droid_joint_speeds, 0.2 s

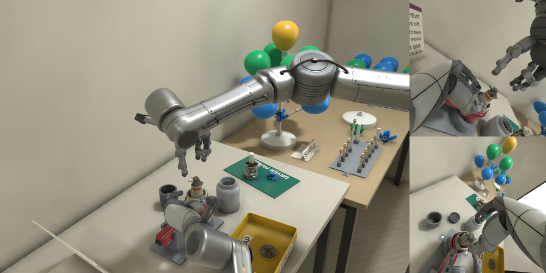R joints 104 5 -92 52 92 -111 150, 700 57 215, 1 0 -100, 6 -100 0, 68, tips 12 9 134, 26 92 135, 7 93 136, -11 44 71. L joints 21 37 -36 111 10 -29 115, 676 102 143, 32 -91 -25, -94 -33 0, 30, tips 13 -19 134, 16 -82 135, 7 -47 81, -11 -43 72. Torso joints 692. Base. Camera 158 702 735, 54 -70 -46, -80 -59 -4

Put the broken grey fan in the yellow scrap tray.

[0.14, -0.15, -0.35, -0.30, 0.62, 0.06, 0.35, 0.35, 0.000, 0.000, 0.000, 0.000, 0.000, 0.000, 0.000, 0.000, 0.000, 0.000, 0.000, 0.000, 0.10, -0.37, 0.00, -0.17, -0.20, -0.08, 0.00, 0.71, 0.000, 0.000, 0.000, 0.000, 0.000, 0.000, 0.000, 0.000, 0.000, 0.000, 0.000, 0.000, -0.031, 0.000, 0.000, 0.00]
